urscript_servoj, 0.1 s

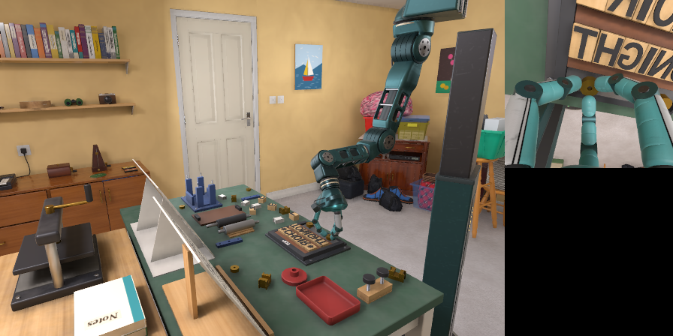R joints -67 15 72 40 -80 99, 177 395 39, 0 0 -100, 80 -60 0, 20, tips 0 -19 151, 15 9 150, -15 9 150. Torso joints 840. Base. Camera -231 1276 526, 62 -74 -26, -77 -64 -3
servoj([-1.1608, 0.2694, 1.2605, 0.6903, -1.3899, 1.7220])
rq_move(221)
set_thumb([0.000, -0.019, 0.151])
set_index([0.015, 0.009, 0.150])
set_middle([-0.015, 0.009, 0.150])
set_torso([0.840])
set_base([0.000, 0.000, 0.0000])

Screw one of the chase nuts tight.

servoj([-1.1619, 0.2650, 1.2638, 0.6895, -1.3967, 1.7105])
rq_move(193)
set_thumb([0.000, -0.025, 0.153])
set_index([0.023, 0.014, 0.153])
set_middle([-0.022, 0.013, 0.153])
